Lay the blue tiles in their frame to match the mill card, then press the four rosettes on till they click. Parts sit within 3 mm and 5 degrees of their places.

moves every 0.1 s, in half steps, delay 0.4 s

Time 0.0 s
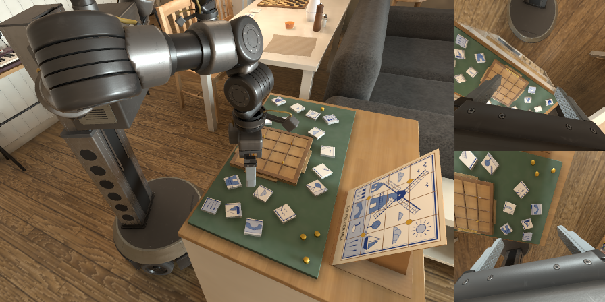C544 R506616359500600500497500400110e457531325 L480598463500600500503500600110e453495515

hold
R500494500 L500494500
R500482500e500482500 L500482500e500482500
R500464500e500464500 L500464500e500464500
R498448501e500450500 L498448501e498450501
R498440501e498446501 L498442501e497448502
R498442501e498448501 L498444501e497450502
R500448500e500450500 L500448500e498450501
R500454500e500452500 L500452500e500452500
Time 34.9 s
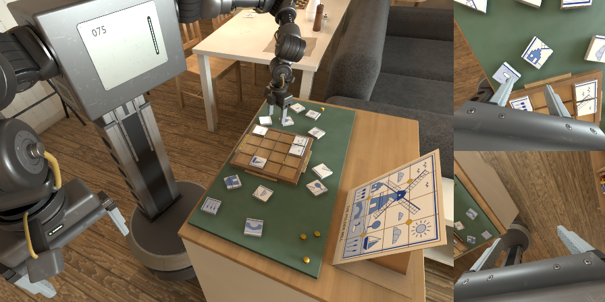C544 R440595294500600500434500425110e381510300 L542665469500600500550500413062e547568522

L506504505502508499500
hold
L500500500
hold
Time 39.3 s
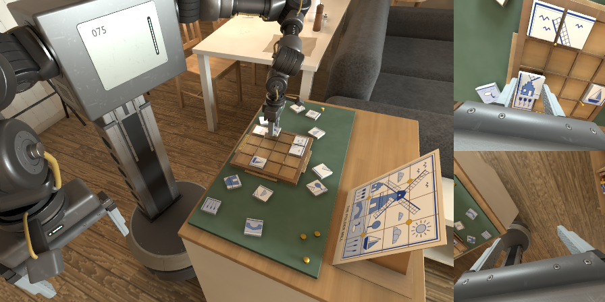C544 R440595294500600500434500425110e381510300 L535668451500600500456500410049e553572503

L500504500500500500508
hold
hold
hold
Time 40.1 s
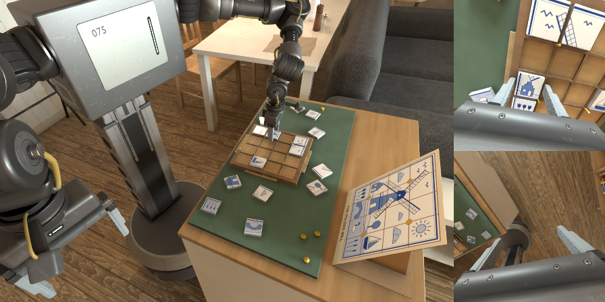C544 R440595294500600500434500425110e381510300 L535673451500600500456500410057e552575502

L516462511500502500500
L535462524500506500500
L561472542500510500500
L584486559500512500500
L605496574500514500500e480472567
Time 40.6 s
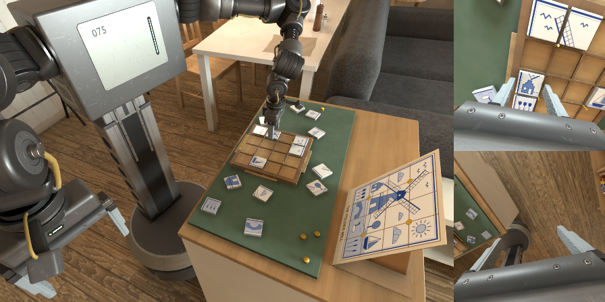C544 R440595294500600500434500425110e381510300 L535670451500600500456500410059e553573502

L618500581500516500500
L625500584500516500500
L622500583500516497500
L611502574500514497500
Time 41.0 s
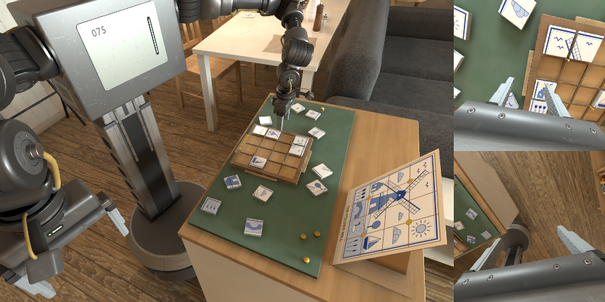C544 R440595294500600500434500425110e381510300 L547665459500600500451500413062e551568512

L594508565500514497500
L566510545500510500500
L542512529
L522508513
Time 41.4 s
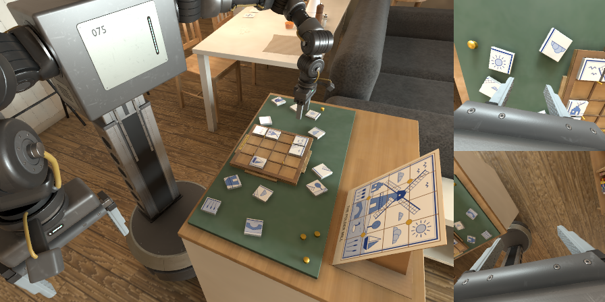C544 R440595294500600500434500425110e381510300 L570665475500600500442500419062e547564521

L509504506502502499500
hold
hold
hold
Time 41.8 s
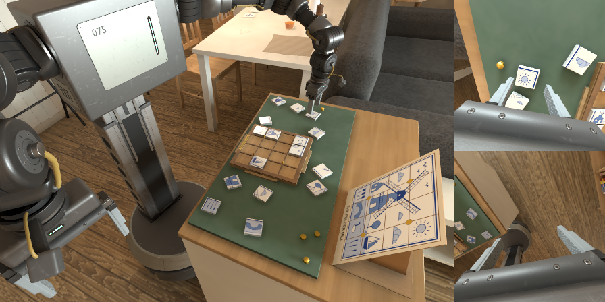C544 R440595294500600500434500425110e381510300 L582667483500600500438499422062e547565522

L501516502
L501532502499502498500
L500542503
L500538503
L500526500
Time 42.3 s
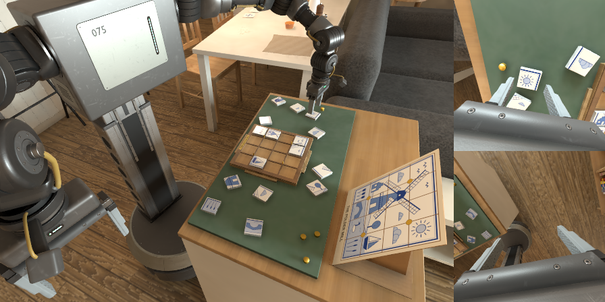C544 R440595294500600500434500425110e381510300 L583667484500600500437500422062e547565521

L500514500
hold
hold
hold
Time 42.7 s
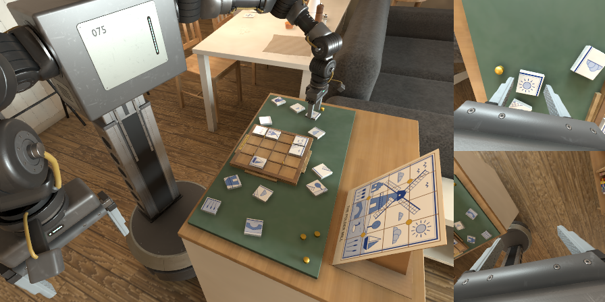C544 R440595294500600500434500425110e381510300 L583674484501600500436500423062e548568520

L500500500500500500476
hold
hold
hold
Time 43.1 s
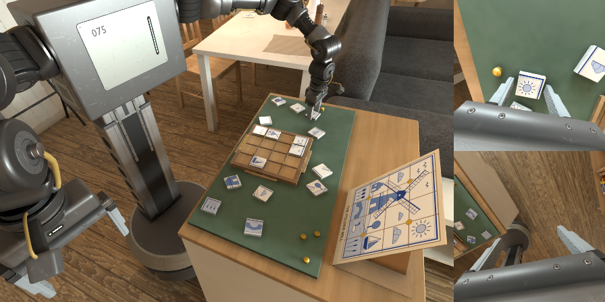C544 R440595294500600500434500425110e381510300 L583676484501600500436500423062e548569519

hold
hold
hold
hold
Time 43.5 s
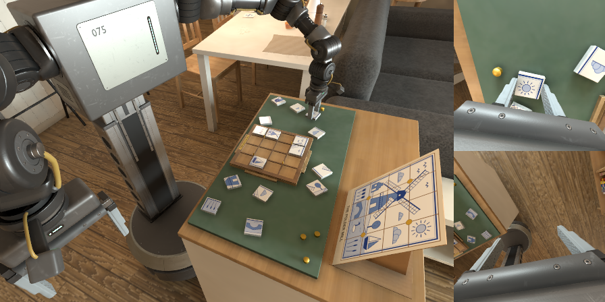C544 R440595294500600500434500425110e381510300 L583676484501600500436500423049e548569519

L500486500
L498474497e502482503
L492462483500498500500
L482458466
L469460438500496500500
L458464417501494502500
L448478394501492502500
L442490383501490502500
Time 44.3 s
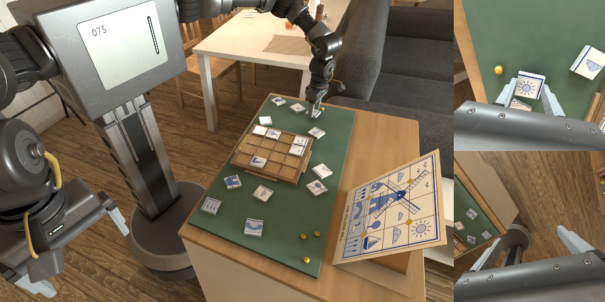C544 R440595294500600500434500425110e381510300 L583672483501600500437500423049e548566520

L438498377500490500500
L436500375500490500500e523510410
L436500375500490500500
L437500380500490500500
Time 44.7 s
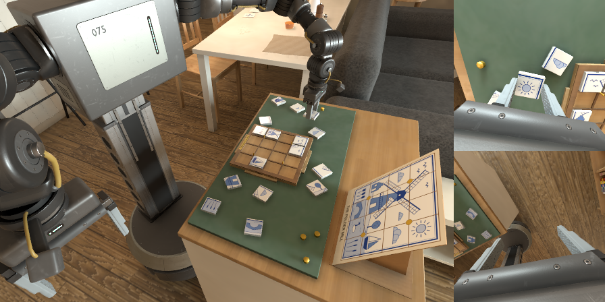C544 R440595294500600500434500425110e381510300 L576665469501600500440500420049e550565515

L438500377498490501500
L438500377498490501500
L438500377500490500500
L437500380500490500500
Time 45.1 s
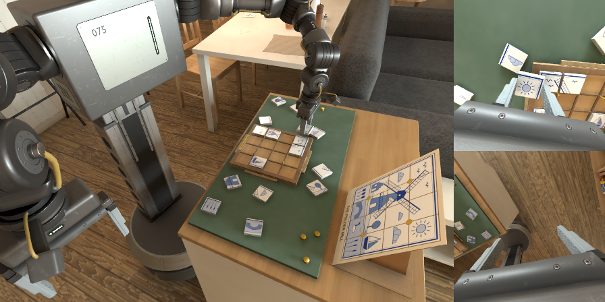C544 R440595294500600500434500425110e381510300 L564665446501600500445501417049e554568498

L444500392500492500500
L453504408500492500500e483500400
L467508432e485490424
L477510452499496498500e488490444
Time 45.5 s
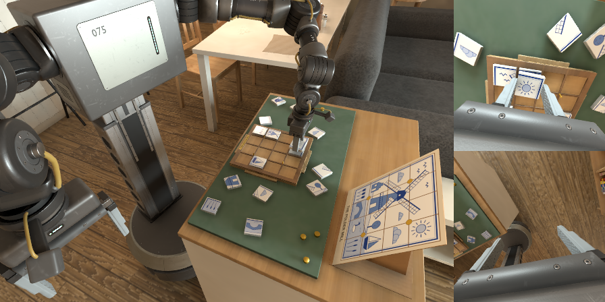C544 R440595294500600500434500425110e381510300 L552665423500600500451500413049e555571478

L486508475
L493504488
L496502495
hold
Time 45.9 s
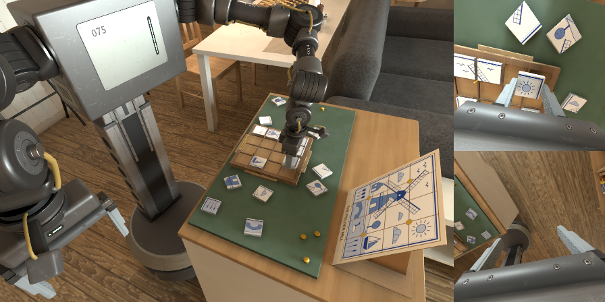C544 R440595294500600500434500425110e381510300 L543666404500600501455501411049e552572458

hold
L500500500
hold
hold
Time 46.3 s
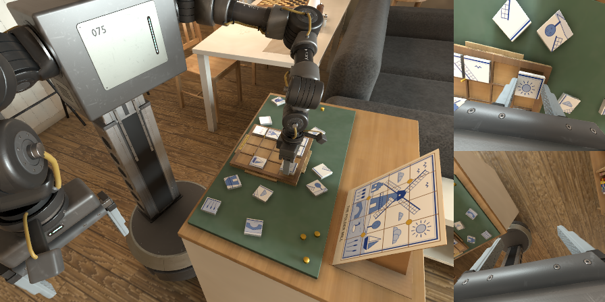C544 R440595294500600500434500425110e381510300 L541667401501600500456500410049e551572454

L503512500
L503522500
L501526502
L500522500
L500516500
L500510500500500503510
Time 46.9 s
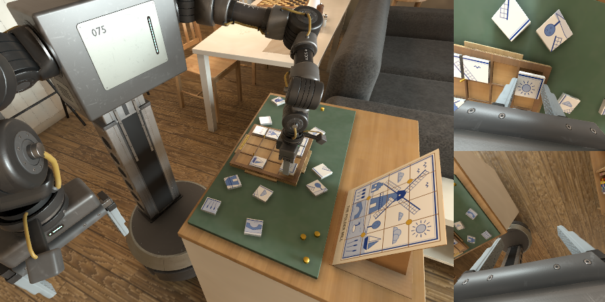C544 R440595294500600500434500425110e381510300 L541667401501600500456500410049e551573454

L500502500498500501508
hold
hold
hold
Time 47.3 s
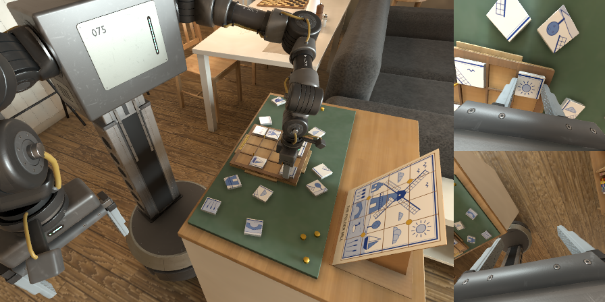C544 R440595294500600500434500425110e381510300 L542672401501600500456501410049e550575454

hold
L499488498
L502476499500502500505
L520462500500512500500
